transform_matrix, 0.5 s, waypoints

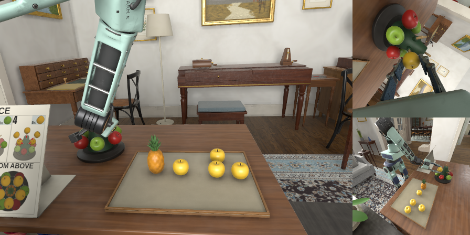R 623 11 154, 86 36 -36, -4 76 65, 50. Base. Camera -77 -361 417, 93 14 -33, 14 -99 -5
matrix: -0.512 -0.044 0.858 0.623 0.544 0.756 0.363 0.011 -0.665 0.653 -0.363 0.154; gripper: 0.050
base: 0.000 0.000 0.000

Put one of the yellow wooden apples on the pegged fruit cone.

matrix: -0.512 -0.044 0.858 0.630 0.543 0.757 0.363 0.019 -0.665 0.652 -0.364 0.145; gripper: 0.043
